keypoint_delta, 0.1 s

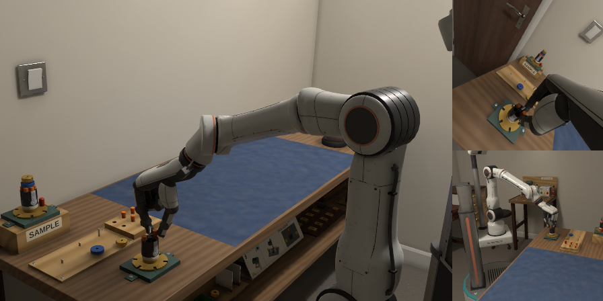R -150 600 1150, -3 100 2, -91 -4 42, 2, tips 21 50 177, 23 81 179, 10 64 90, -14 60 80, -31 59 72. Base. Camera 703, 1 33 95, 100 -3 0

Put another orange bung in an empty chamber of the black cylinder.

R500500500504500498496499502t500499500i499503500m500500500r500501501l501500500
